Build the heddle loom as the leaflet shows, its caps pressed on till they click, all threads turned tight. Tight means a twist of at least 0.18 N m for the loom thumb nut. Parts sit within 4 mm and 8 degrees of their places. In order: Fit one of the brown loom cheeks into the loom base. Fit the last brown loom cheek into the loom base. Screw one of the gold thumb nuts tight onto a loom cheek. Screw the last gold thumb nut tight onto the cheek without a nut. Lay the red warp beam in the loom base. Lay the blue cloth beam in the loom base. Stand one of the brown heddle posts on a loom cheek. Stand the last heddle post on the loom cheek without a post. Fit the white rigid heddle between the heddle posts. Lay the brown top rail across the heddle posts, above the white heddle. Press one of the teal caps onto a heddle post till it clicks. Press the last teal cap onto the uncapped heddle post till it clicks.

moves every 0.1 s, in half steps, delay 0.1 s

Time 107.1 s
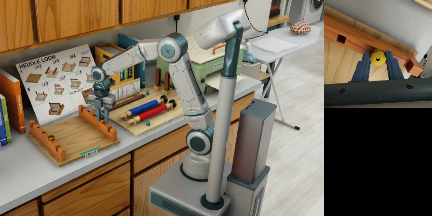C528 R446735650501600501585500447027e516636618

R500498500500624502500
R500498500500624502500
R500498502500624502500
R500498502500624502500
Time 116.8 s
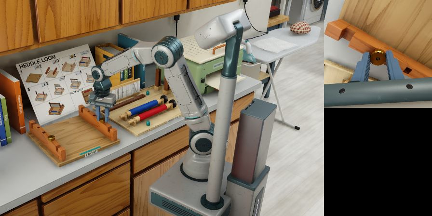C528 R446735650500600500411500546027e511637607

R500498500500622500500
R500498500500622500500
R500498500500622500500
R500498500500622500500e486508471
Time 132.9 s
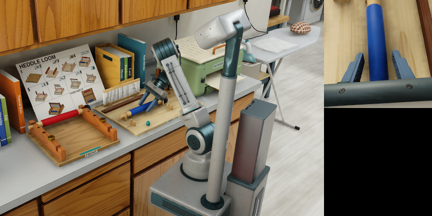C528 R489748705445578470432479570049e511653651

R500500500500500498460
R500500500500500500460
R500500500500500500490
R500500500500500500490
R500500500500500500490
hold
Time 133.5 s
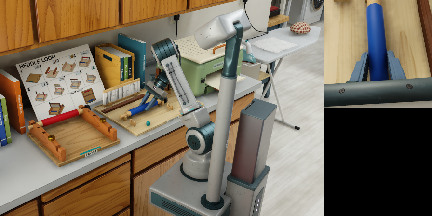C528 R489748705445578470432479570031e510653651

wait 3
R495472492
R488444481500502500500e509468461
R479420462e515454437
R470416448500502500500
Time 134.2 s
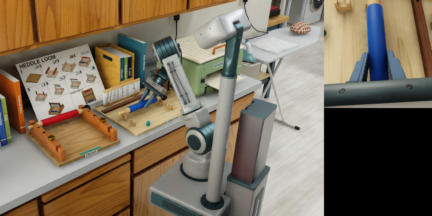C528 R487738701445578470432479571031e512647644

R463420437500502500500
R458430427500502500500
R451446418498504500500
R446462412
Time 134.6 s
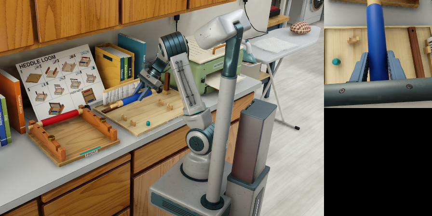C528 R478724687444578472434479572031e520637627

R446480408500502500500
R444490406500502500500
R444498406
R444506408500502500500
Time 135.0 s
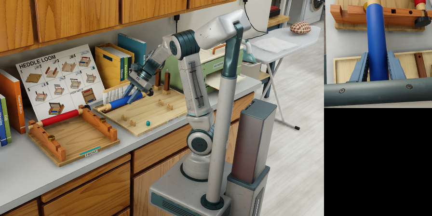C528 R467722667444578472435480573031e530631615

R444512408500504500500
R446516410
R455518423
R467518443500502502500
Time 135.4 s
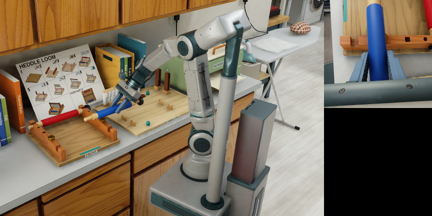C528 R456725650444578473436480574031e534629610

R481510467
hold
hold
hold
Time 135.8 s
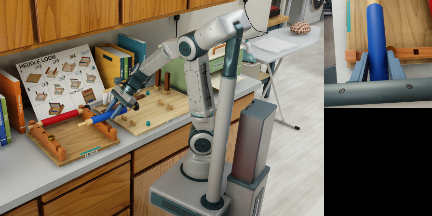C528 R453727645443578474437479575031e535629609

hold
hold
R500500502
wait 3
R484500479
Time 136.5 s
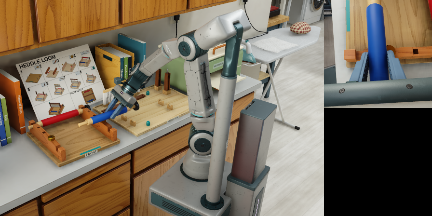C528 R453727646443578474437479575031e535629609

R468502458
R457504443
R455504442
R455502440
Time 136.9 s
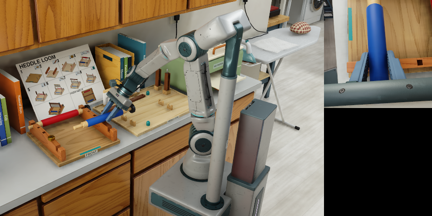C528 R447727637443578474437479575031e534629607

R455502440
R457504439
R457504443
R462502449
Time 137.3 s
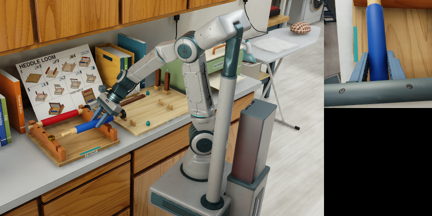C528 R437728625443578474437479575031e531630605

R468504458
R482518473e473506488
R493532493
R500540500
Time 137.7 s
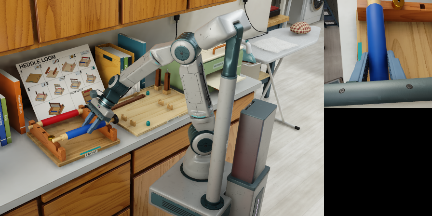C528 R432731618443578474437479575031e526631603

R502540502
R502540500
R500536500
R500524502
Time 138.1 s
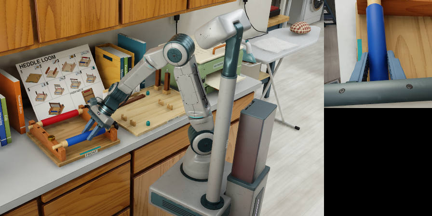C528 R432739618443578474437479575031e519633603

hold
hold
R500502500500500498515
hold
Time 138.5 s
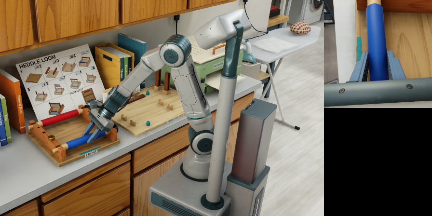C528 R432741618443578474437479575036e519633603

R500500500
hold
hold
hold
R500476500
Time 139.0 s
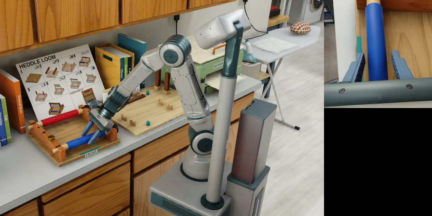C528 R432741618443578474437480575046e519633603

R502450504
R508438521498506502500
R516444547496512502500
R522454576496520502500
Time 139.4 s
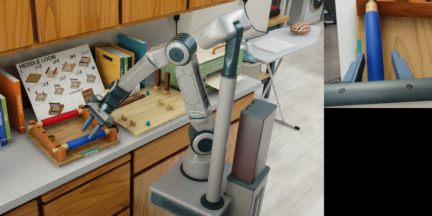C528 R433732621442578475439480577046e527631604

R530462596496526502500
R535470603496530504500
R537472605496530504500
R541476603496528504500
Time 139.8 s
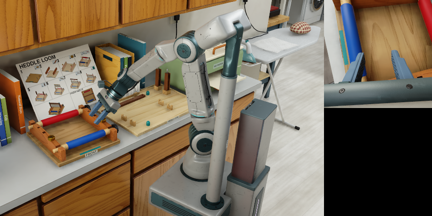C528 R439724640437575483455481587046e534629607

R547478602496528502500
R553484600496530502500
R556486598496530504500
R562488595496530504500
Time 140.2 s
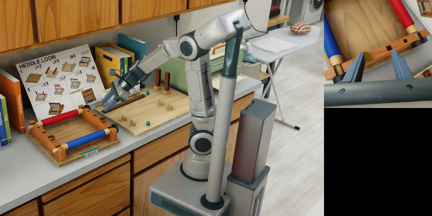C528 R449720661433574495474483595046e537629609

R564490595496530502500
R568494591496528502500
R570496589496528504500
R572498588496530504500
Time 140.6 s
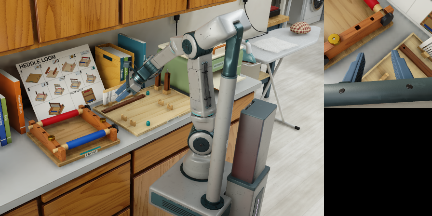C528 R463719680431572507495486599046e539629612

R574498588496530504500e485504513
R575500586496528502500
R575500584496528502500
R577500586496530502500
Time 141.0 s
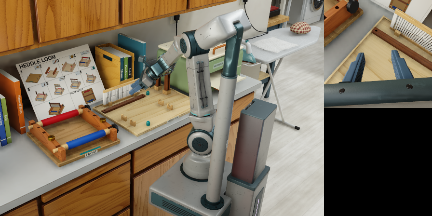C528 R478718698431570519515489598046e535630616

R576500588496530504500
R574504588496528504500
R574506588496528504500
R576506588496530502500
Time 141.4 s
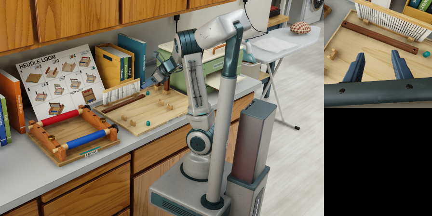C528 R494718716434569530535493593046e529633624

R576506588496530502500e466526555
R574508588496528502500e467532561
R572510588496528504500e473534566
R574512588496530504500
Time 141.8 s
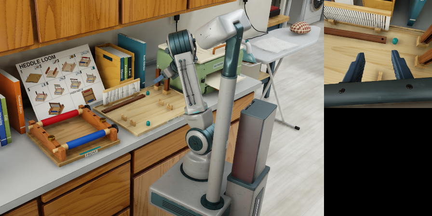C528 R509720734441569541554496584046e523639637

R571512586496530504500
R561512577496526502500
R549510562498520502500
R527506536
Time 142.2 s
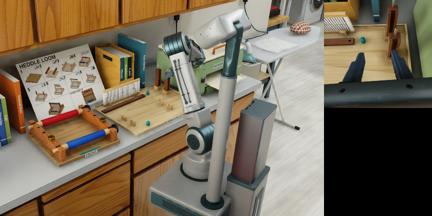C528 R523722751448569550569500572046e522646649

R509502513500504500500
R500500500
hold
hold
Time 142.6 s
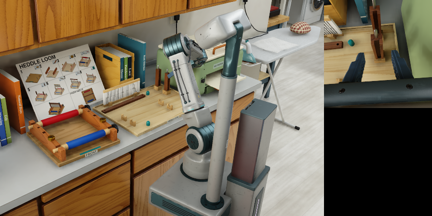C528 R525723754449569551571501570046e522647651

hold
R487516513
R476532524
R470542531e476532528
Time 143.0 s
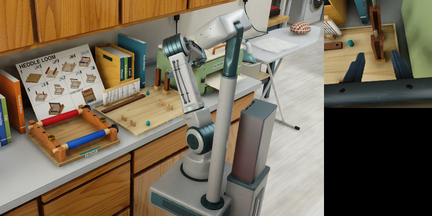C528 R523726756449569551571501570046e520649653

R472538526502502500500
R476530524
R480526520
R489516513
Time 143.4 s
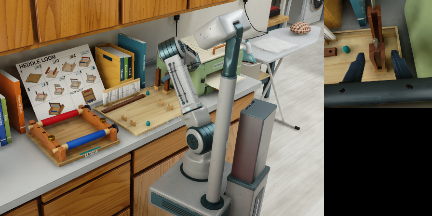C528 R518732761450569552572500569046e517655658

hold
hold
hold
R500500500500500500460
R500500500500500500460
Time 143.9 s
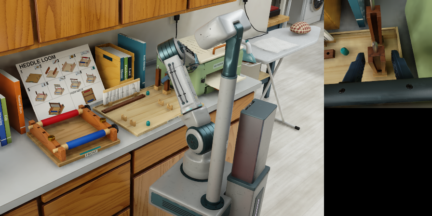C528 R517733762450569552572500569046e516655658

R500500500500500500460
R500500500500500500479
hold
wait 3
R500474500
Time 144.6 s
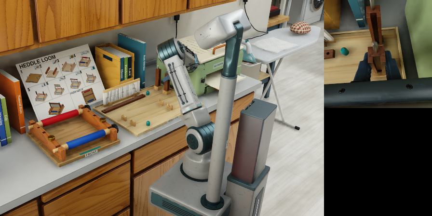C528 R517733762450569552572500569022e516655658

R498448496500498500500
R477436484500494500500
R453442472500488500500
R426452458500480500500e488474457
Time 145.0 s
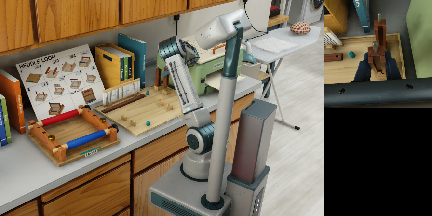C528 R513722759447569550569500572022e517650652

R411458447500476500500e486476455
R403464442500474500500e488478453
R405468440500474500500e492478454
R406470436498474500500e494480456
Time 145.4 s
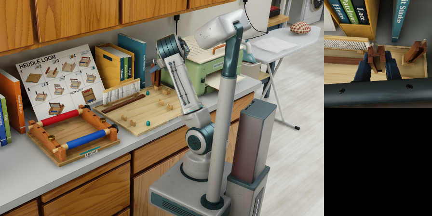C528 R494715748440569540555500583022e515645643

R408472431498474502500e496480456
R410478427500474500500
R411482425500474500500
R413484421500474500500
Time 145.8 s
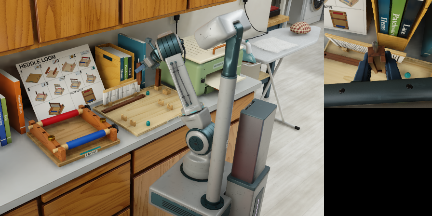C528 R475710733433569528539500592022e514641634

R417488417500474500500
R421490414500474500500
R422494412500474500500
R424496412498474500500e497492468
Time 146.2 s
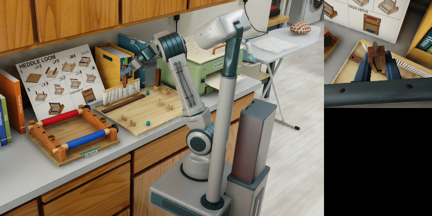C528 R458708715429569516521500598022e516638626

R424496410498474502500e495494468
R426498410500474500500
R426500408500474500500
R428500408500474500500
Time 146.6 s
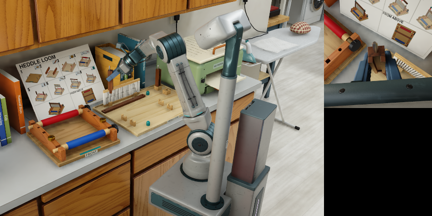C528 R443708697428569502503500600022e515637619

R426500408500474500500
R428500408500474500500
R428500408500474500500
R428500410498474502500
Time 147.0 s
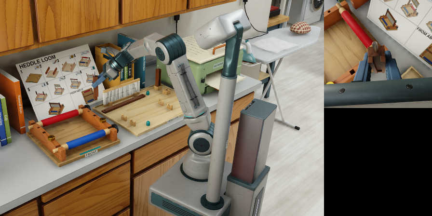C528 R428708678429569489484500599022e514637615

R428500410498474502500e472510480
R428500410500474500500
R428498408500474500500
R428500408500476500500
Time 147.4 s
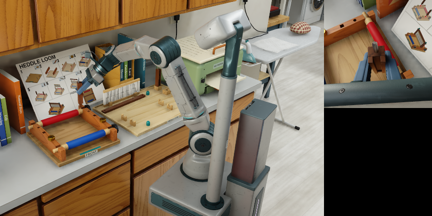C528 R413708659432569475466500594022e508639612

R430500409500476500500
R430504408500474500500
R430506409500474502500
R432510409498474502500e452530484
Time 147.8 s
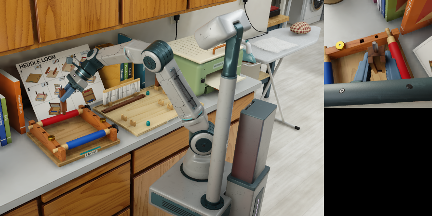C528 R398708640438569464450500586022e500643609

R434512411498474500500
R443518422500478500500
R457520439500482500500
R477514468
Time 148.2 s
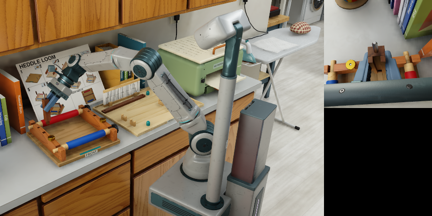C528 R386712624444569454436500577022e491650606

R493504489
R500498500500500502500
R502498502
hold
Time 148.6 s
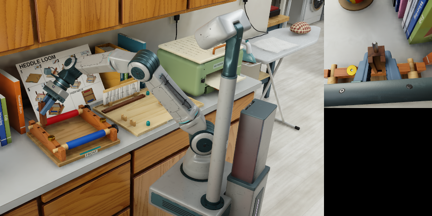C528 R385712623445569453435500576022e490650606

R500502500
R501512492
R501526486
R499530488
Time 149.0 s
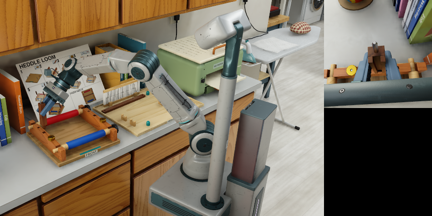C528 R385715621444569453435500576022e490650606

R500526496
R500514502
hold
hold
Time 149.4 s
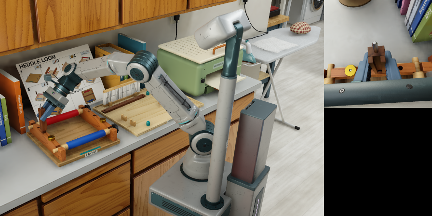C528 R385718621445569453435500576022e489651606

R500514500
R500526500
R500524500
hold
hold
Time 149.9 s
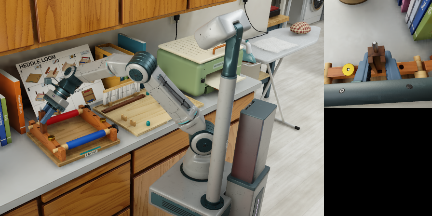C528 R385722621444569453435500576022e488652606

hold
R500502500500500500521
hold
hold
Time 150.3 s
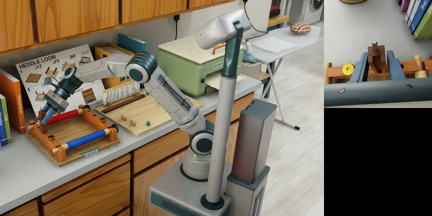C528 R385722621444569453435500576043e488652606

hold
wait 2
R515480513
R530464528
R543460553500506498500
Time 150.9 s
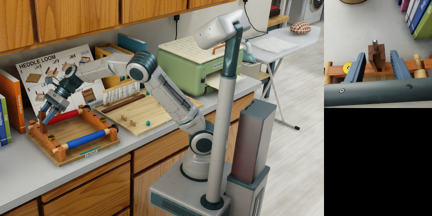C528 R388719623444569453435499576043e491650607

R546474570500512498500e527478510
R548488588500520498500
R551498600500524498500
R551502608500526496500
